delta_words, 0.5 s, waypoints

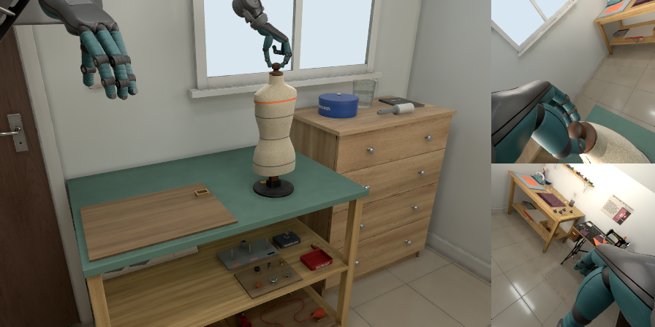R -210 96 559, 5 100 5, 75 0 -67, 96, tips 15 -12 123, 21 106 124, 4 106 125, -13 107 122. L 107 161 1319, 0 100 1, -100 0 0, 28, tips 15 -25 124, 24 -67 125, 6 -67 126, -10 -40 66. Base. Camera 649, 0 38 93, 100 1 0

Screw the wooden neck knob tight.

R right 0 L down 1 cw 13 close 20t501478494i498511497m499513495r500500495
